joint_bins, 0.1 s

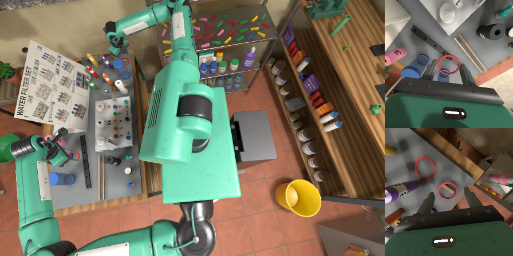R joints 96 94 -113 95 -98 64 -138, 453 -686 954, 15 -10 -98, -62 -78 -2, 75. L joints 91 9 -93 80 -88 88 -66, 614 -47 1060, 0 0 -100, -69 73 0, 58. Torso joints 718. Base. Camera 65 118 1836, -1 -31 -95, -100 8 -1

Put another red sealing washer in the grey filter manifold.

128 128 128 128 128 128 128 174 126 121 127 128 126 126 136 123 128 128 128 128
